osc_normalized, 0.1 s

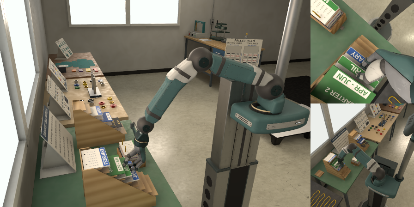R -83 -610 1018, -8 -76 -64, 3 64 -77, 2, tips 15 37 123, 21 54 125, 4 54 125. Base. Camera 894 -831 1750, -87 32 -38, 33 94 2

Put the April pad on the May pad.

[-0.002, 0.022, 0.005, -0.079, 0.022, 0.000, 1.00, 0.000, 0.000, 0.000, 0.000, 0.000, 0.000, 0.000, 0.000, 0.000, 0.000, 0.000, 0.000]
